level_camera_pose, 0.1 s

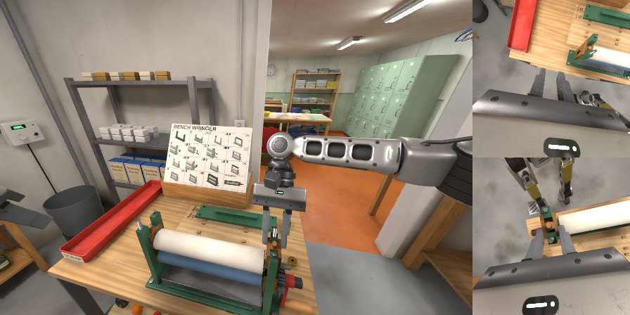R 85 313 243, -11 87 -49, -98 0 22, 29. L -347 206 200, -1 88 48, 97 12 -19, 23. Base. Head -1 25. Camera 536, 0 42 91, 100 0 0
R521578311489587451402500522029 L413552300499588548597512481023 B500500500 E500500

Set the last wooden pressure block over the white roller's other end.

R521583311489587451402500522000
